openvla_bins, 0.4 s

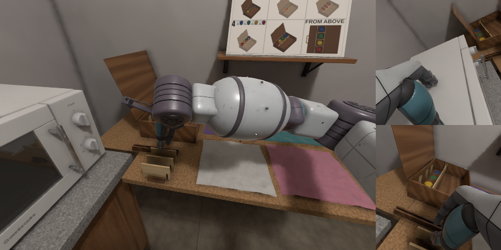R -88 60 531, -26 79 55, 18 -52 84, 16, tips 22 40 153, 30 76 155, 6 76 154. L -486 18 190, 0 85 52, 20 51 -84, 119, tips 21 14 152, 30 -130 154, 6 -130 154. Base. Head -12 31. Camera 1328, 0 -85 -52

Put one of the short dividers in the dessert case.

128 128 128 128 128 128 35 128 128 128 128 128 128 128 128 128 128 128 128 128 128 128 255 128 128 128 128 128 128 128 128 128 128 128 128 128 128
